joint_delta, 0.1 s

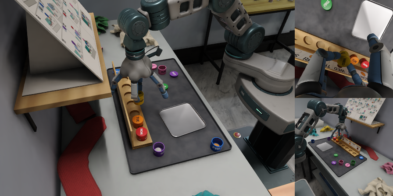R joints 55 -66 38 67 -2 77 -54, 618 -43 124, -1 0 -100, 40 92 0, 32, tips 0 -25 156, 97 0 156, 0 26 157, -99 0 155. Torso joints 523. Base. Camera 746 526 650, -20 -70 -69, -96 28 -1

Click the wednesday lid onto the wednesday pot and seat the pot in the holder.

R488508539474518481486485t500521490i500500500m500465478r500500500
